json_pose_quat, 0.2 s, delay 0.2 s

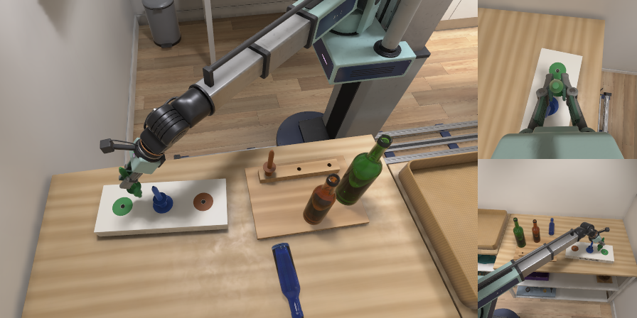R 816 532 177, 65 10 -76, 16 -99 0, 13. Camera 571 931 854, -7 -52 -85, -99 15 -1
{"arm": {"position": [0.816, 0.532, 0.177], "rotation": [0.027, -0.934, -0.077, -0.348], "gripper": 0.013}}

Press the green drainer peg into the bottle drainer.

{"arm": {"position": [0.872, 0.542, 0.165], "rotation": [0.026, -0.934, -0.077, -0.349], "gripper": 0.000}}
